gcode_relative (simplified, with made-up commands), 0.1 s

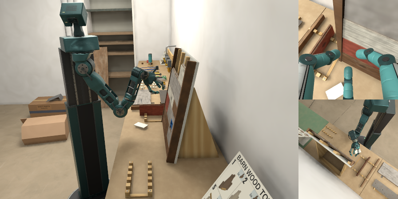R 174 468 1140, 5 69 -73, 85 -41 -33, 37, tips 0 -27 153, 23 13 153, -23 13 153. Base. Camera 1419 -310 1589, -82 46 -34, 49 87 -2

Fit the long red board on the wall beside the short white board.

G91 G1 X-16.8 Y6.5 Z-14.7 A-0.2 B-1.1 C0.2 S36.8
